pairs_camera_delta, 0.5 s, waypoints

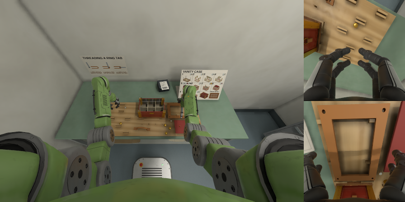R 269 70 928, 0 56 83, 0 83 -56, 126, tips 19 -93 133, 18 93 134, -18 93 134, -18 -92 134. L -301 38 801, 0 56 83, -94 28 -20, 19, tips 18 17 147, 18 -18 147, -18 -18 147, -18 17 147. Base. Head 0 56. Camera 873, 0 -56 -83

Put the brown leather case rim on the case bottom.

R: position x=+0 y=+19 z=+30 rotation rx=-0.2 ry=-0.1 rz=+0.4 index index_x=+0 index_y=+0 index_z=+0 middle middle_x=+0 middle_y=+0 middle_z=-1 ring ring_x=+0 ring_y=-1 ring_z=-1 | L: position x=+0 y=+0 z=+0 grip=+1 thumb thumb_x=+0 thumb_y=+0 thumb_z=+0 index index_x=+0 index_y=-1 index_z=+0 middle middle_x=+0 middle_y=-1 middle_z=+0 ring ring_x=+0 ring_y=+1 ring_z=+0 | base forward=+0 left=+0 turn_left=+0.0 | head pan=+0.2 tilt=+0.0
